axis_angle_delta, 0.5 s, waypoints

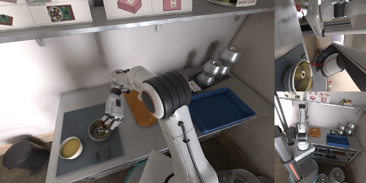R 161 467 1027, -65 35 -67, -57 -82 12, 7, tips 20 50 176, 34 78 178, 9 80 179, -14 61 79, -31 59 72. Base. Head 26 50. Camera 10 193 1645, 58 28 -77, 44 -90 0

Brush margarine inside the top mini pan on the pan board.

position: -2.9 0.1 0.1; rotation: -0.83 0.41 0.39 0.3; gripper: 0.0; thumb: 0.4 2.7 -1.0; index: -0.3 -1.5 -0.6; middle: -0.1 -1.1 -0.5; ring: 0.0 0.0 0.0; little: 0.1 0.0 0.0
base: 0.0 0.0 0.0
